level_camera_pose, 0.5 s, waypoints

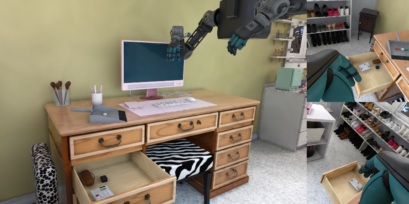R 148 52 1498, 10 99 -9, -47 -3 -88, 96, tips 15 -12 123, 21 106 124, 4 106 125, -13 107 122. L 373 -20 1043, -10 81 58, 87 -21 45, 44, tips 15 -17 124, 21 -76 125, 4 -76 125, -12 -77 122. Base. Camera 1250, 1 22 97, 100 -3 0
R537513624510599491453497412096t500500500i500500500m500500500r500500500 L593495511490581558587479545044t500500500i500500500m500500500r500500500 B500500500

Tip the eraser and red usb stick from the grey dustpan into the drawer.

B520500455
